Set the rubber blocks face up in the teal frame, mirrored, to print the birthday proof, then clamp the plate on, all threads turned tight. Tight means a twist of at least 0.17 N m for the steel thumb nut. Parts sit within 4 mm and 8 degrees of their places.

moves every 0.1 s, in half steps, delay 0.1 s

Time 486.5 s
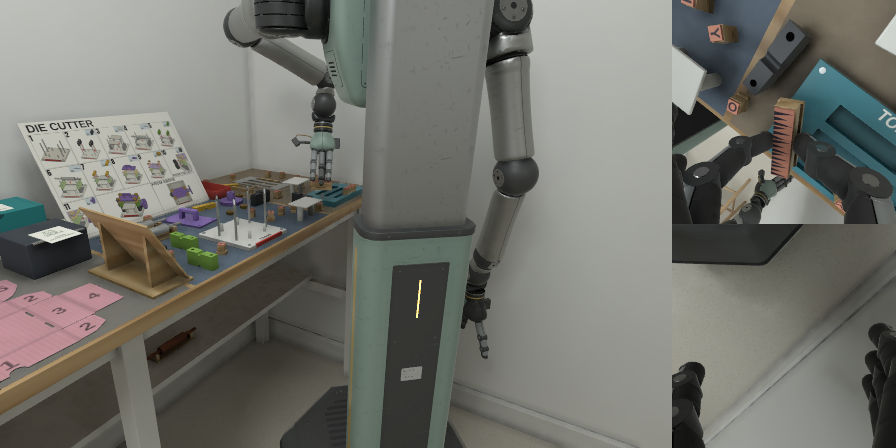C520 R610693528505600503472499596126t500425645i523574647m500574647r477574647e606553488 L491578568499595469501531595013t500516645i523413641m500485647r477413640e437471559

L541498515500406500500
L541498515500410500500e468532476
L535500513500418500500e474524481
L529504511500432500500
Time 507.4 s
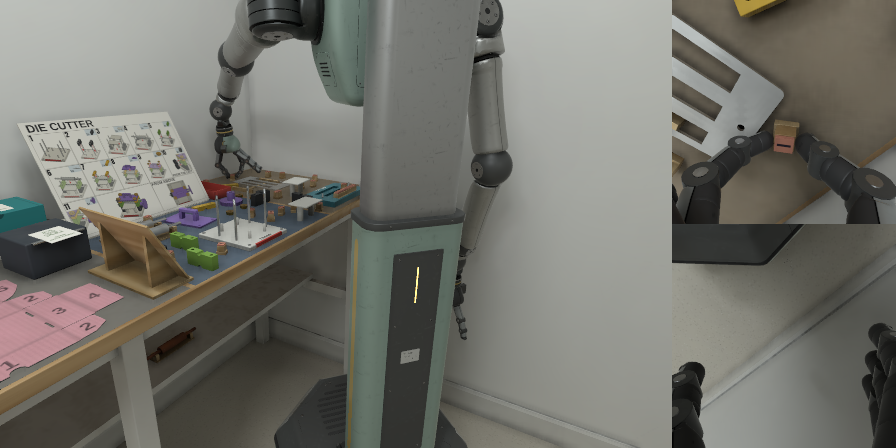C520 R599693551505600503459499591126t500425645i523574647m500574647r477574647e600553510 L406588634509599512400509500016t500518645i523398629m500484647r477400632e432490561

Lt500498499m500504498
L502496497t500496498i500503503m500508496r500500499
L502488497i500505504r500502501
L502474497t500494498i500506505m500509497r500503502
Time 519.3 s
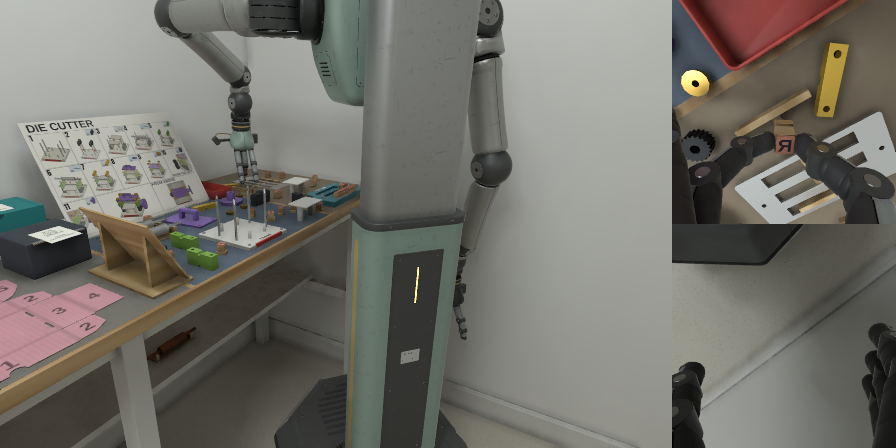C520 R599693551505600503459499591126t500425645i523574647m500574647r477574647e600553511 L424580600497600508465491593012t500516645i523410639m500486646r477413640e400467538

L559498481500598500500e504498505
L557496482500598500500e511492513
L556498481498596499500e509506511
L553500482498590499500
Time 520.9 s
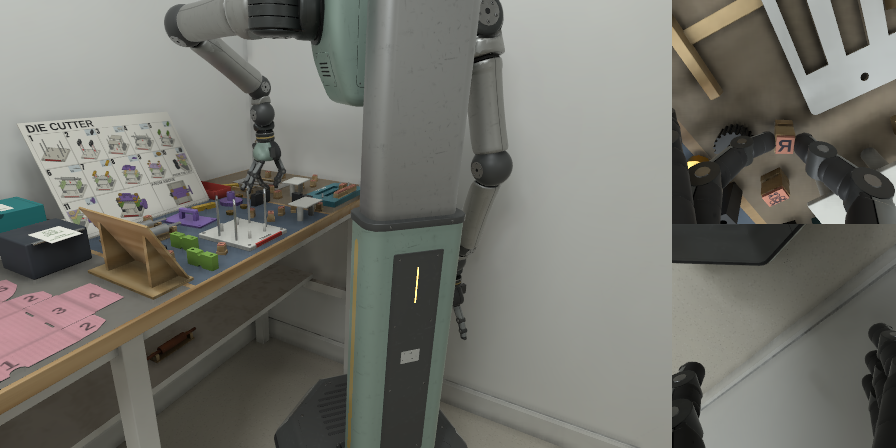C520 R599693551505600503459499591126t500425645i523574647m500574647r477574647e600553510 L447588593508600504586491551012t500516645i523410639m500486646r477413640e404472543

hold
Lt500498499i500497498m500504499
Lt500499500i500499499m500502500
Lt500501500i500499500m500499500
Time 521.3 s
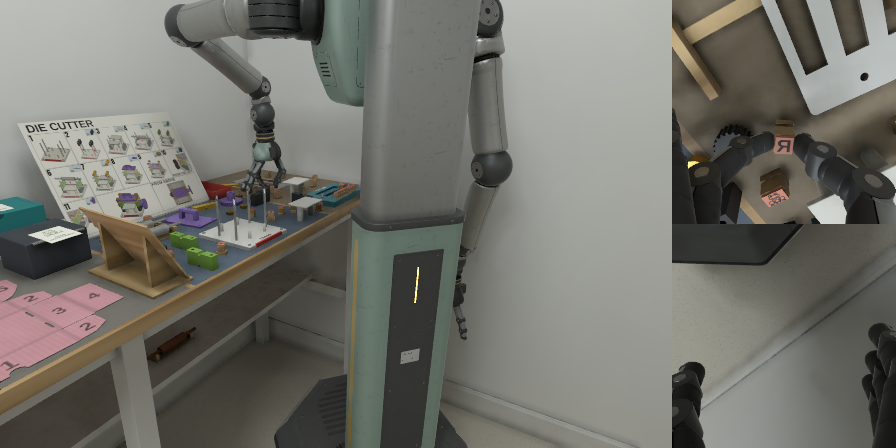C520 R599693551505600503459499591126t500425645i523574647m500574647r477574647e600553510 L448588593508600504586491551012t500516644i523410639m500486646r477414640e404473543

hold
Lt500501500i500501501m500499499
Lt500502500i500501501
L501500498t500503500m500498500
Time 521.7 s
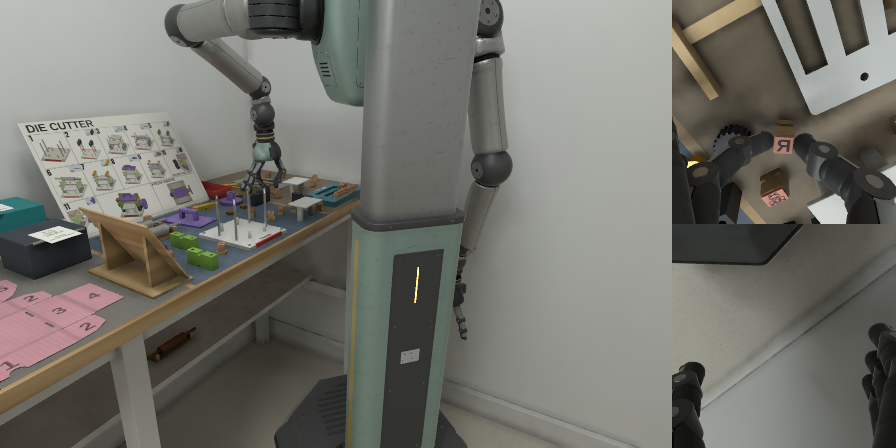C520 R599693551505600503459499591126t500425645i523574647m500574647r477574647e600553510 L448588593508600504586491551015t500517644i523410639m500484646r477414640e404473543

Lm500498500
L501498498i500494496m500497500r500493496
Li500491493r500491494
L501496498t500501500i500493494r500490494
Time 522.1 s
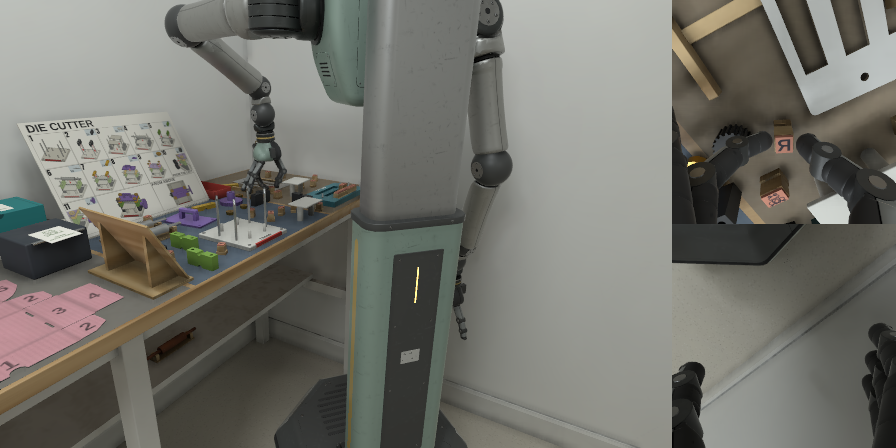C520 R599693551505600503459499591126t500425645i523574647m500574647r477574647e600553510 L448588593508600504586491551019t500519644i523410640m500482646r477413640e404473543

L501490498i500496497r500491494
L501480498t500502501i500496497m500499501r500493495
L501466498500498500500r500495496
L501458498499490502500i500496497
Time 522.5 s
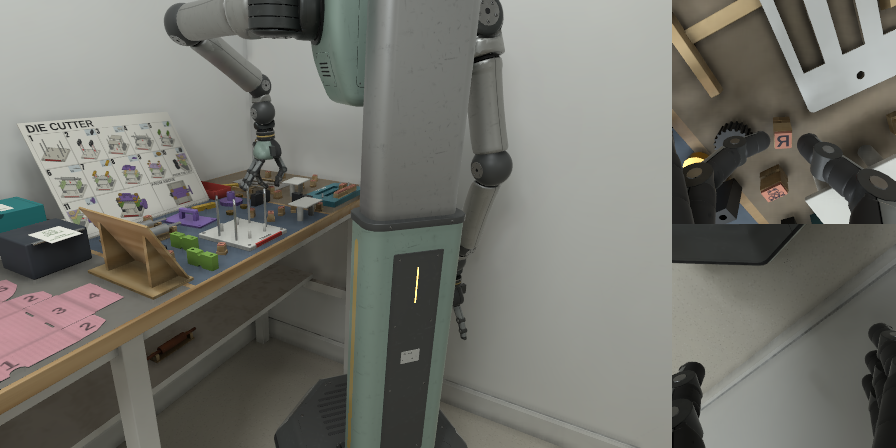C520 R599693551505600503459499591126t500425645i523574647m500574647r477574647e600553510 L448587593508600504586491550021t500520644i523406637m500481646r477402633e404471542

L501468498496472505500t500501500i500496496r500498498
L501484498495452506500i500496496
L500494500491430509500r500499499
L502498501489416509500i500495495
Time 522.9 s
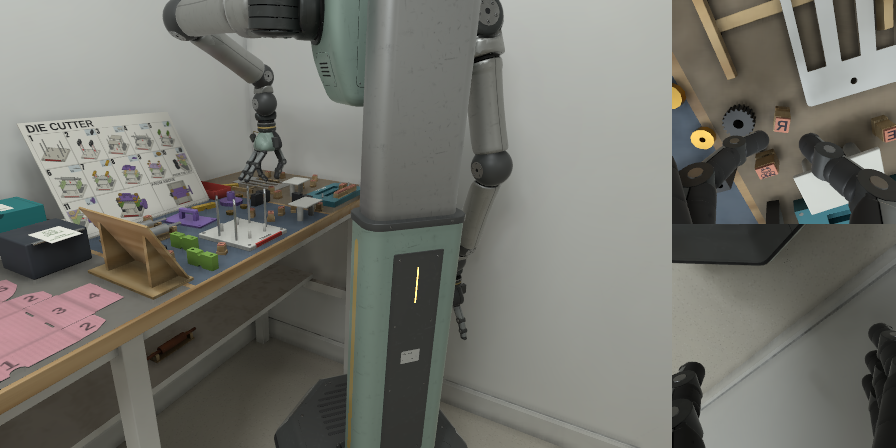C520 R599693551505600503459499591126t500425645i523574647m500574647r477574647e600553510 L448580593504600503574495567024t500522645i523403634m500480647r477398630e404469543

L503500500487410508500
L500500500485406507500
L500500500485406504500
L500498500486410499500e510514510
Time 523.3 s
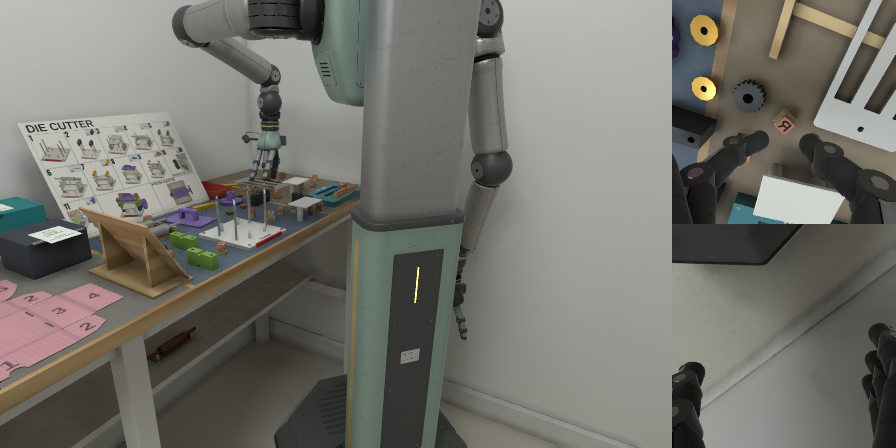C520 R599693551505600503459499591126t500425645i523574647m500574647r477574647e600553510 L448580593499600494517506598024t500522645i523402634m500480647r477397629e408473547

L500500500487420498500e508496506
L498502499490434497500
L498508499494458498500
L500514497498478499500
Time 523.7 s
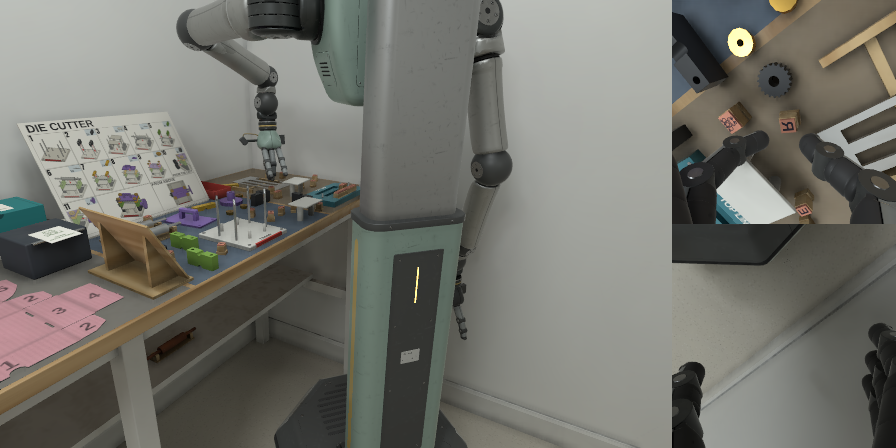C520 R599693551505600503459499591126t500425645i523574647m500574647r477574647e600553510 L448580593507599486459516590024t500522645i523402633m500480647r477397629e409475548

L500512497500492500500
L501508498
hold
L501500498
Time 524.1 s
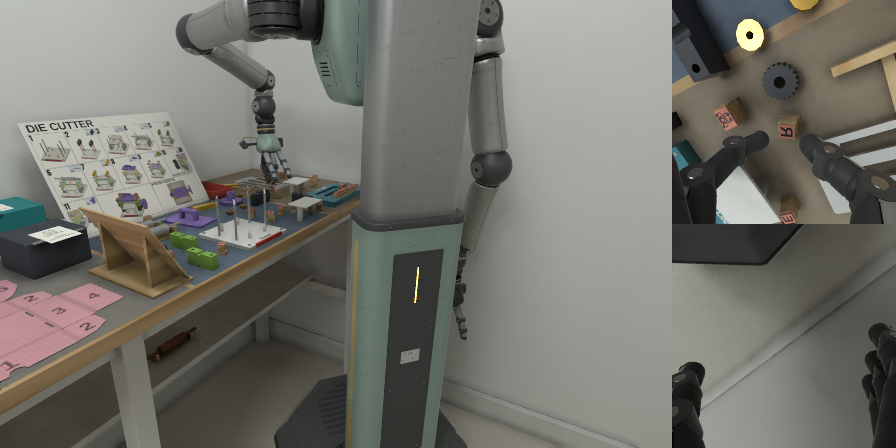C520 R599693551505600503459499591126t500425645i523574647m500574647r477574647e600553510 L448583593509599485450517585024t500522645i523402633m500480647r477397629e409477548

hold
hold
L500504497500502500500
L501512496500504500500
L501518496
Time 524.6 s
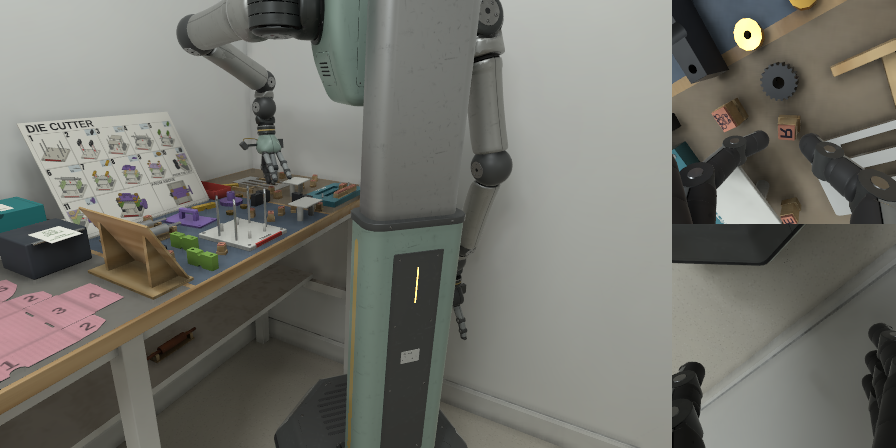C520 R599693551505600503459499591126t500425645i523574647m500574647r477574647e600553510 L448584593509599485451517586024t500522645i523402633m500480647r477397629e409477548

L500518497500502500500
L501514498
L501510498t500498500m500503500
L501506498t500495500m500506500
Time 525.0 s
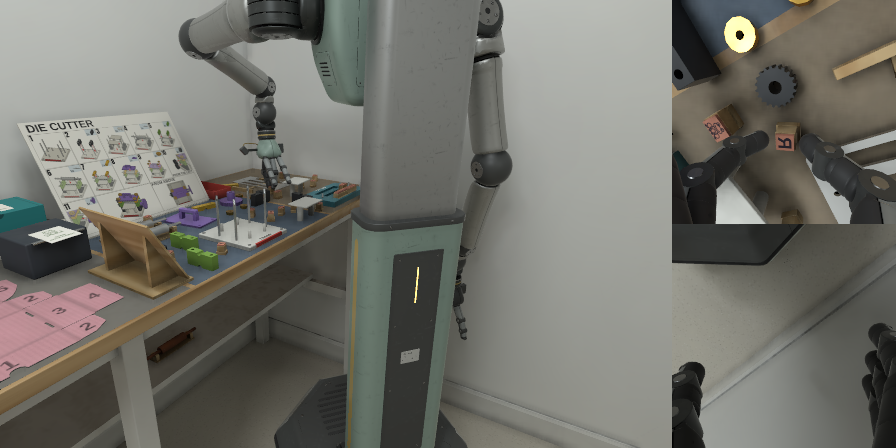C520 R599693551505600503459499591126t500425645i523574647m500574647r477574647e600553510 L448588593508598485452517586024t500522645i523402633m500480647r477397629e410480548

L501502498
L501500498t500495500m500506500
Lt500495500m500506500
Lt500498499m500504498
L501496498t500496498i500498498m500508496r500505504
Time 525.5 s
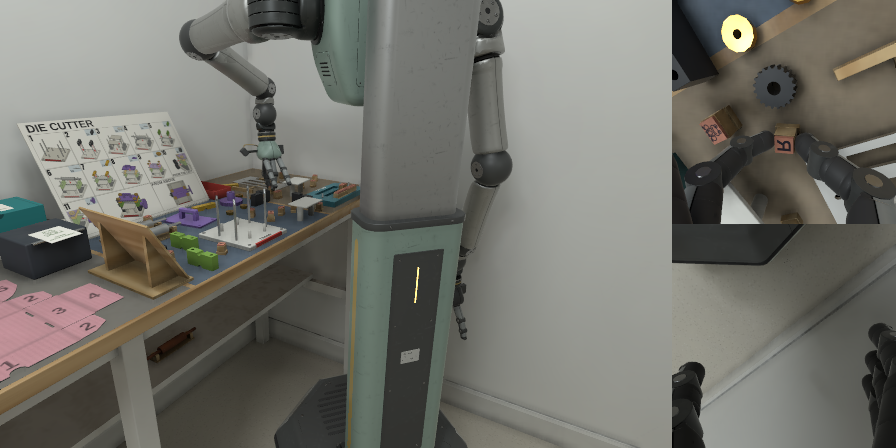C520 R599693551505600503459499591126t500425645i523574647m500574647r477574647e600553510 L448589593508598485452517586014t500517645i523402633m500485648r477397629e411480548

L500490497i500501500r500506505
L500480497t500494498i500502501m500509497r500506505
L501458498i500501501m500507498r500506505
L504440498i500499500r500506505e492462497
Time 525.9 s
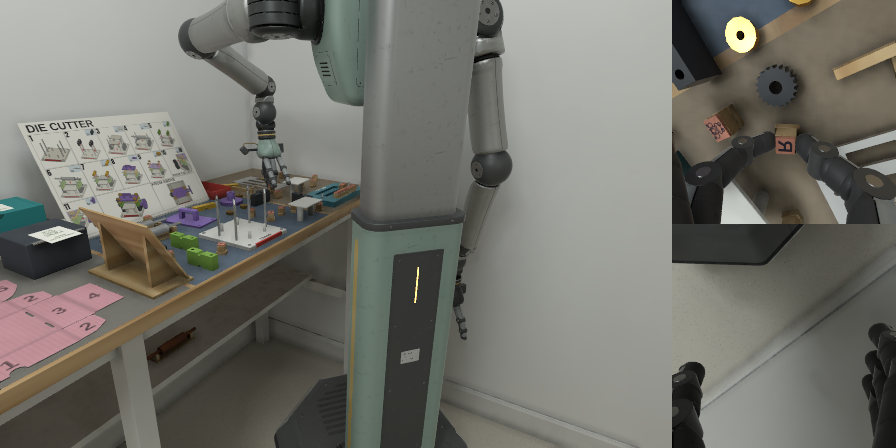C520 R599693551505600503459499591126t500425645i523574647m500574647r477574647e600553510 L448587593508598485452517586013t500518645i523405636m500487646r477402632e410479548

L517442497500496500500m500508498r500507505e498464503
L537456497500492500500e508468513
L565476495500486500500i500501501r500502501e520480520
L588490495500482500500i500503502r500502501e530500530
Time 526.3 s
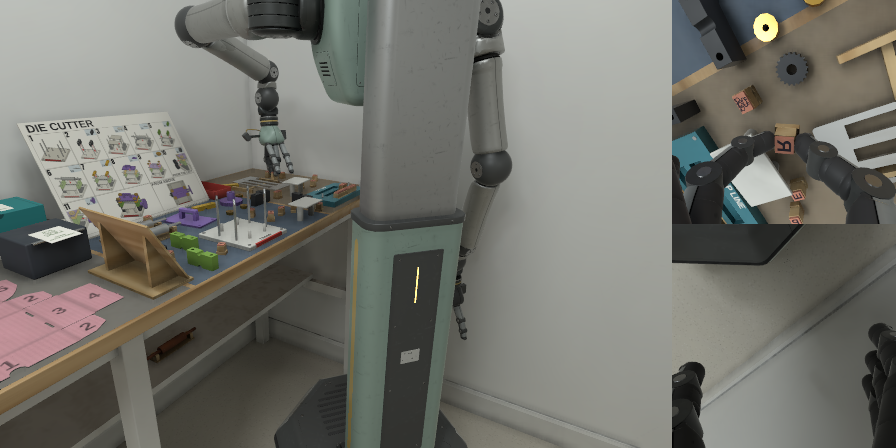C520 R599693551505600503459499591126t500425645i523574647m500574647r477574647e600553510 L452576592509599485450517585013t500517645i523406636m500486647r477409639e409472548

L601498494500480500500e538512533
L604498494500480500500i500501500r500503502
L606498493500478500500i500501500
L605498492500478500500i500502501
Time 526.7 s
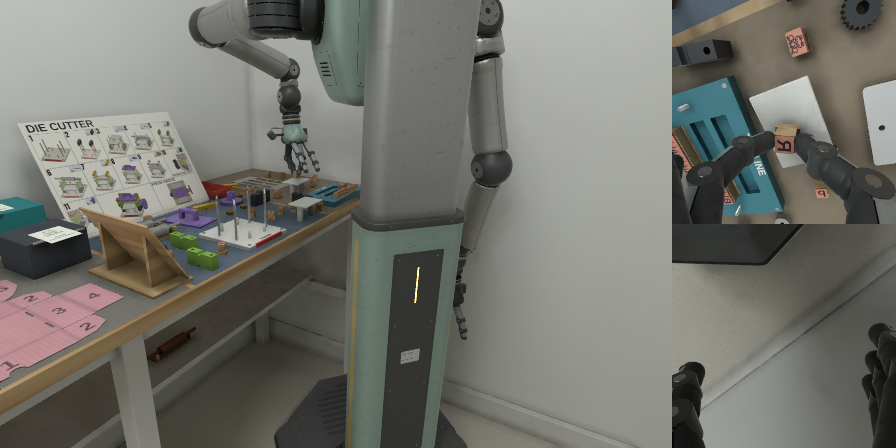C520 R599693551505600503459499591126t500425645i523574647m500574647r477574647e600553510 L472574592511599487438517577013t500517645i523409638m500486647r477411640e417473555

L606498493501478498500i500505503
L601500494501480498500
L585504492501484498500
L565510495500486500500
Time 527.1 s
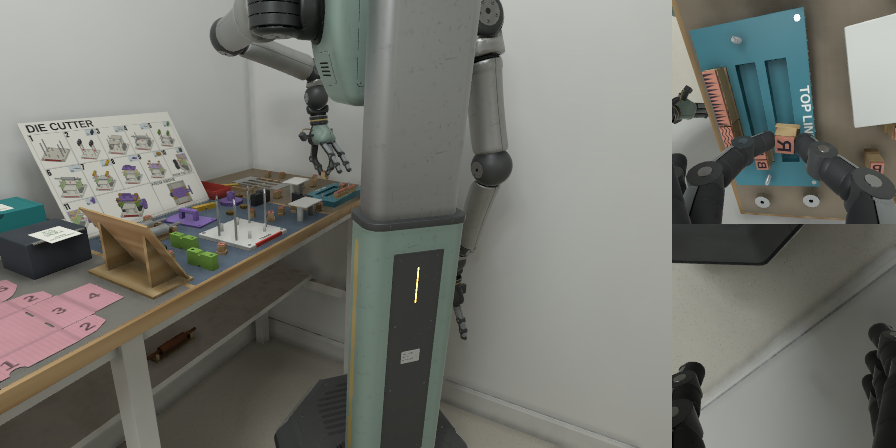C520 R599693551505600503459499591126t500425645i523574647m500574647r477574647e600553510 L495575590513599488426517566013t500517645i523412640m500486647r477413641e429478562

L540524497
L517536497501496498500
L502532497
L498518496
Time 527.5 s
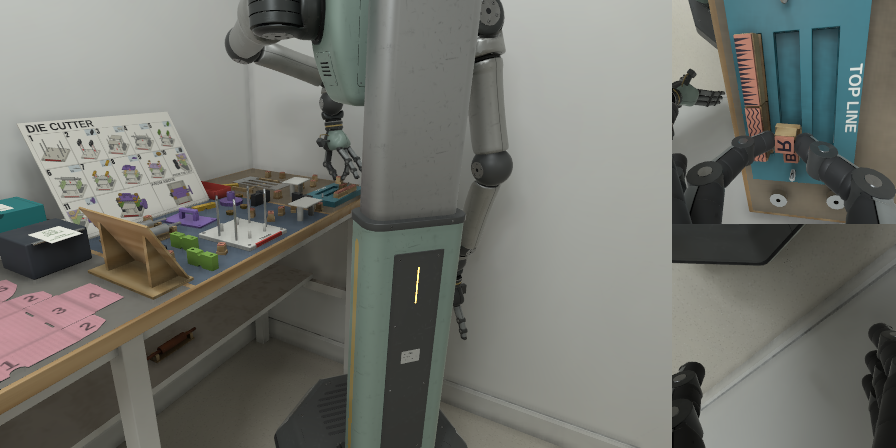C520 R599693551505600503459499591126t500425645i523574647m500574647r477574647e600553510 L505579590513599489422517561013t500517645i523414641m500486647r477413641e436483564

L500508497500500500500
hold
hold
hold
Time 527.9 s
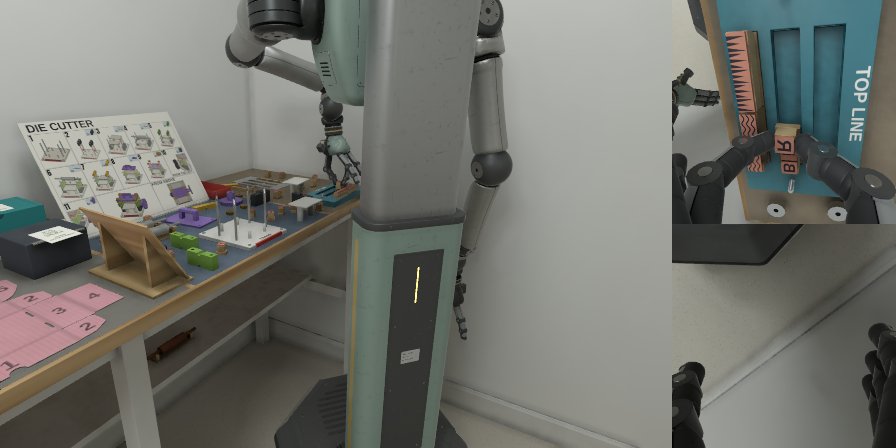C520 R599693551505600503459499591126t500425645i523574647m500574647r477574647e600553510 L505583590514598489422517560013t500517645i523414641m500486647r477413641e436484564

L497500498500494500500
L497502498500488500500
L500504497
L500504497
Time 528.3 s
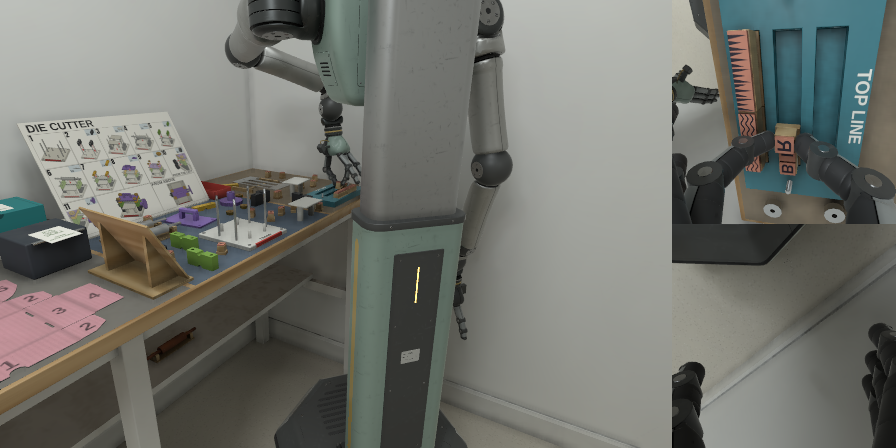C520 R599693551505600503459499591126t500425645i523574647m500574647r477574647e600553510 L505583590514598490420517557013t500517645i523414641m500486647r477413641e436485564

L500506497
L498506499
L500506500e502494501
L500504500e503494502
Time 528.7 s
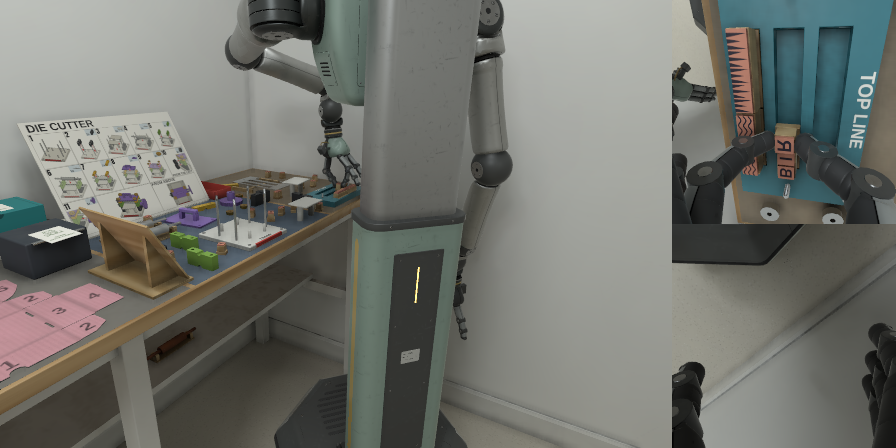C520 R599693551505600503459499591126t500425645i523574647m500574647r477574647e600553510 L505584590514598490419517556013t500517645i523414641m500486647r477413641e436486564

L500504500
L502504501
hold
hold
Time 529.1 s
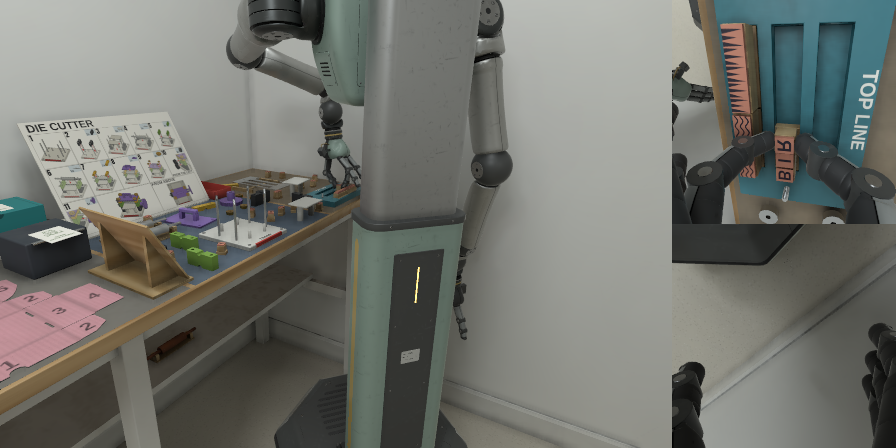C520 R599693551505600503459499591126t500425645i523574647m500574647r477574647e600553510 L505586590514598490419517556013t500517645i523414641m500486647r477413641e437486564

hold
Lt500497499m500504498
Lt500499500m500501500
Lt500501500m500499500
hold
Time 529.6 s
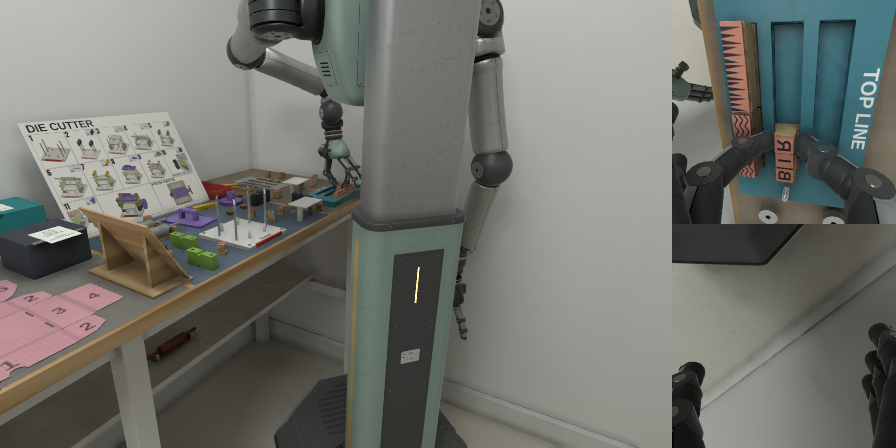C520 R599693551505600503459499591126t500425645i523574647m500574647r477574647e600553510 L505586591514598490419517556014t500517645i523414641m500485648r477413641e437486564

Lt500502500m500499500
hold
Lt500504500m500497500
Lt500503500i500498499r500498499
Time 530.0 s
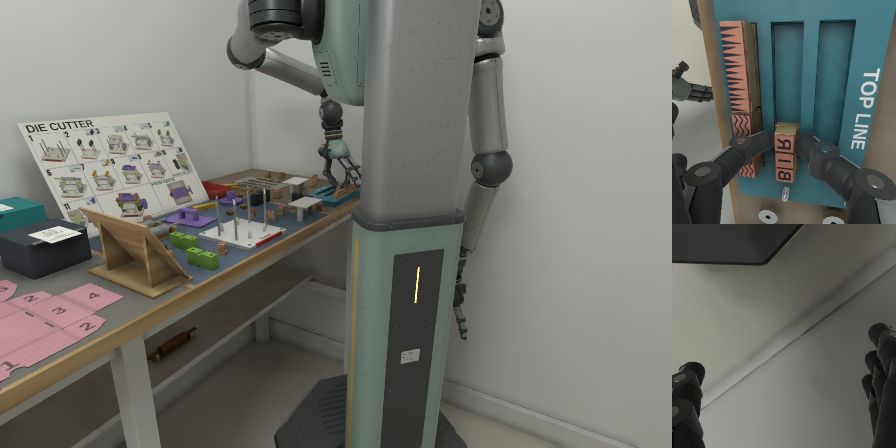C520 R599693551505600503459499591126t500425645i523574647m500574647r477574647e600553510 L505586591514598490419517556017t500519645i523414641m500484648r477413641e437486564

Lt500501500i500491494m500497499r500492494
Li500488492r500489492
L497494498
L497488498
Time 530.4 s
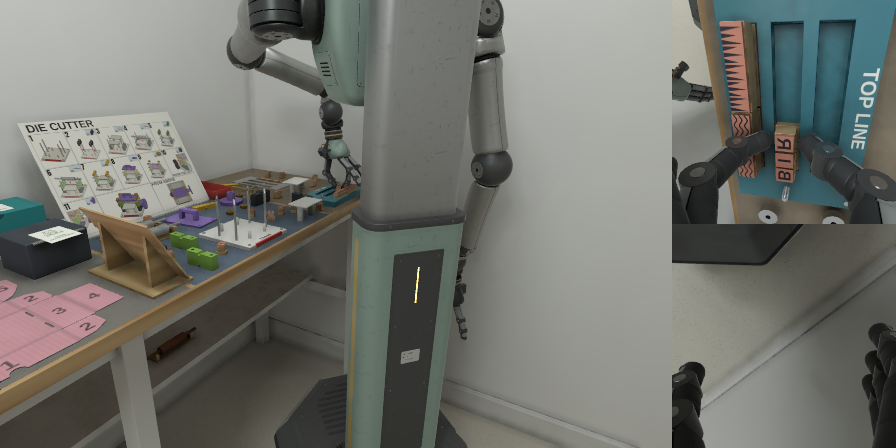C520 R599693551505600503459499591126t500425645i523574647m500574647r477574647e600553510 L505586591514598490419517556021t500521645i523405635m500482647r477405635e437486564

L497480500t500501500i500497497m500498500r500496497
L495470504500504500500i500497497r500496497
L481472516500516503500i500496497m500499500r500496497
L464484536498534506500
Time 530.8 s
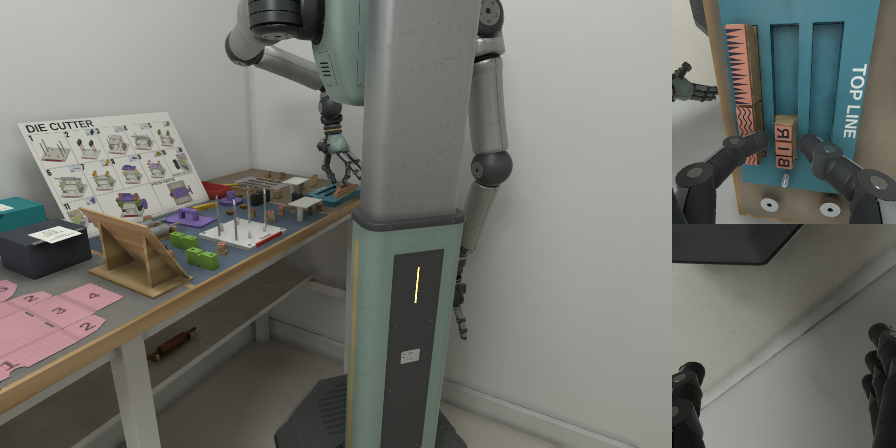C520 R599693551505600503459499591126t500425645i523574647m500574647r477574647e600553510 L505582591514598490420517557023t500521645i523401632m500480647r477400632e436483564

L442494559497552510500i500498498r500499499
L426500577499568512500
L414500588501578513500
L411500588502582514500r500498498
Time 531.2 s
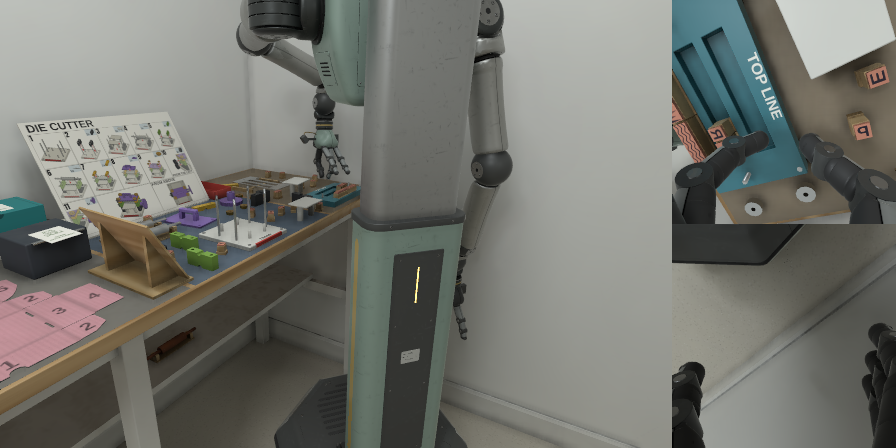C520 R599693551505600503459499591126t500425645i523574647m500574647r477574647e600553510 L491580606501599486450513586024t500522645i523398630m500480647r477399631e443476568

L410498590507582515500
L410498590508582513500
L410500590509582511500e526508504
Re499500502 L408502589513582509500e498526499
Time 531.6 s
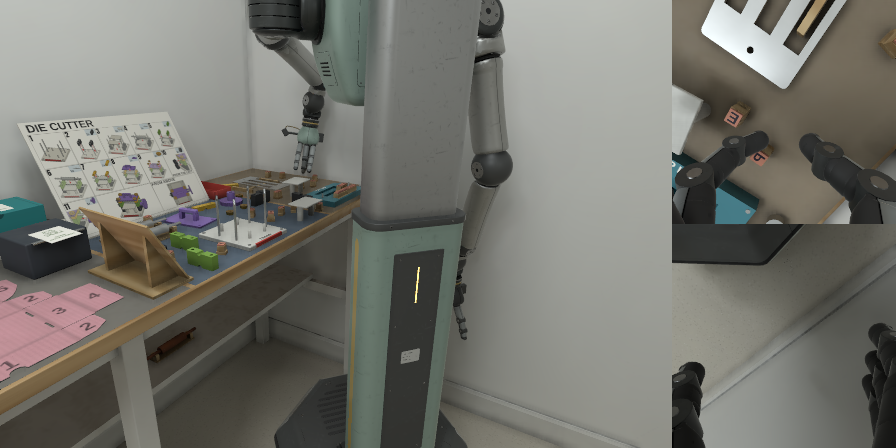C520 R599693551505600503459499591126t500425645i523574647m500574647r477574647e600553510 L471579627484599494508507599024t500522645i523398629m500480647r477399631e455472571

L414502581512576507500e480530493
L422502569512564507500e479524495
L445508549509546504500e488520496
L471512526506526502500e495518496
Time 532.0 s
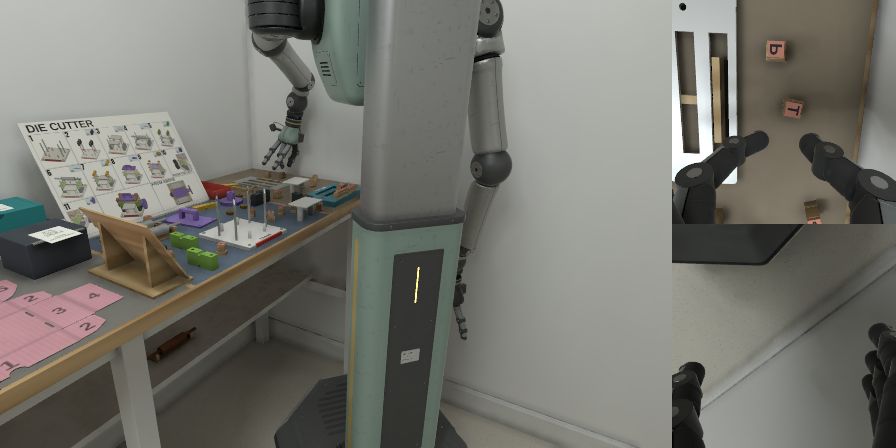C520 R599693551505600503459499591126t500425645i523574647m500574647r477574647e600553510 L453580644480597512556501583024t500522645i523398629m500480647r477399631e454477570

L489512509504512501500e497518498
L496510499
L498506496
L500502497500500500500
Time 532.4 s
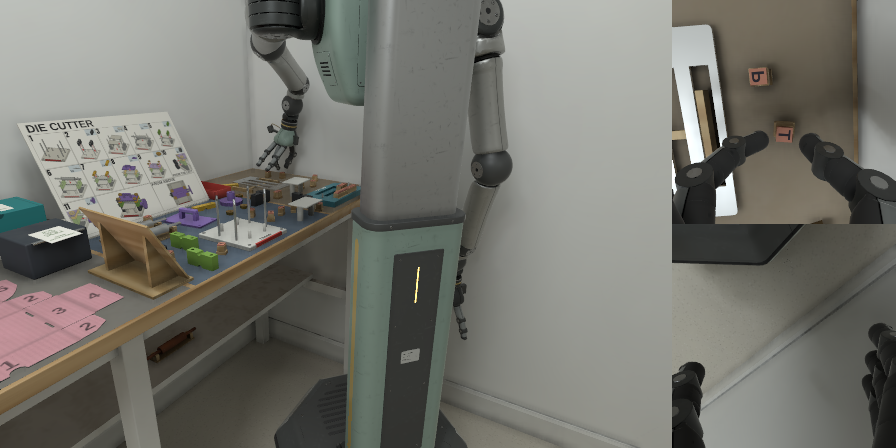C520 R599693551505600503459499591126t500425645i523574647m500574647r477574647e600553510 L451582647481597515563500578024t500522645i523398629m500480647r477399631e452479570

hold
hold
hold
hold
L498504496
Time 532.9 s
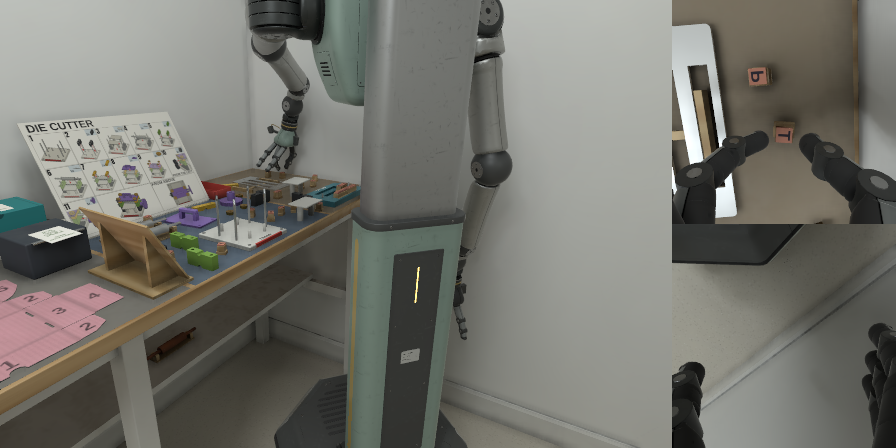C520 R599693551505600503459499591126t500425645i523574647m500574647r477574647e600553510 L451582647481597515563500578024t500522645i523398629m500480647r477399631e453480570

L498512496500498500500
L500518497
L502520497
L500514497
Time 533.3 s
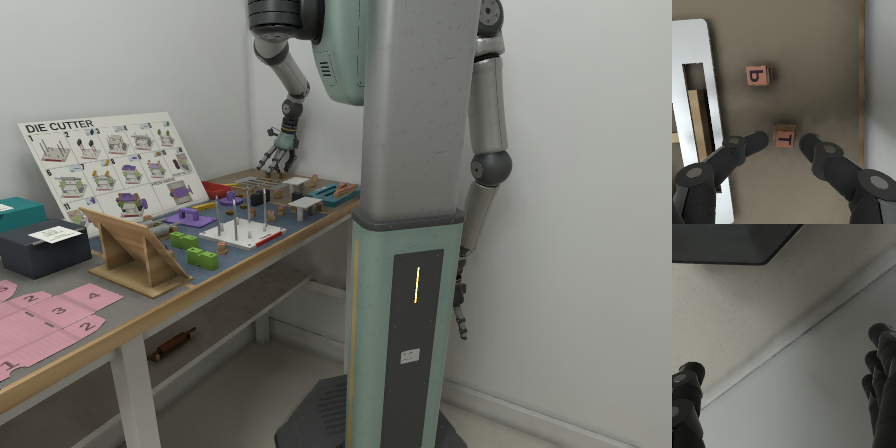C520 R599693551505600503459499591126t500425645i523574647m500574647r477574647e600553510 L451586647481597515562500578024t500522645i523398629m500480647r477399631e455482570

L498510496t500497500m500502500r500498498
L498506496t500494500m500505500
L500504497m500505500
L500500497t500494500m500505500
